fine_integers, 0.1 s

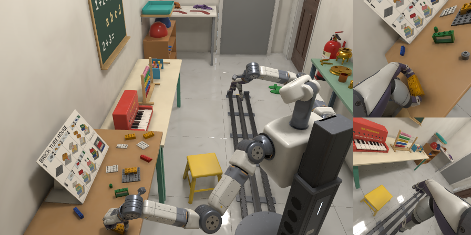R 564 -26 234, 0 0 -100, 100 0 0, 96, tips 15 -12 123, 21 106 124, 4 106 125, -13 107 122, -28 104 102. L 114 834 22, 0 0 -100, -71 -70 0, 58, tips 15 -11 124, 24 -84 125, 6 -84 125, -10 -40 64, -21 -39 57. Base. Camera -669 869 1076, 77 -31 -56, -39 -92 -2
56355,-2565,23408,-22207,-22219,1,9600,1493,-1202,12307,2112,10564,12424,394,10632,12533,-1255,10667,12163,-2815,10435,10223,11390,83369,2191,-28975,12080,18,5799,1493,-1077,12439,2376,-8367,12536,625,-8386,12525,-974,-3980,6390,-2097,-3896,5704,0,0,0

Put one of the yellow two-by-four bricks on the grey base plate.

56356,-2565,23409,-22208,-22218,1,9600,1492,-1200,12307,2112,10562,12425,393,10631,12533,-1256,10666,12164,-2815,10434,10224,11391,83369,2491,-28973,12081,19,4299,1793,-4377,11739,2276,-6567,12336,625,-6686,12125,-975,-3980,6090,-2004,-3892,5519,22,-12,3
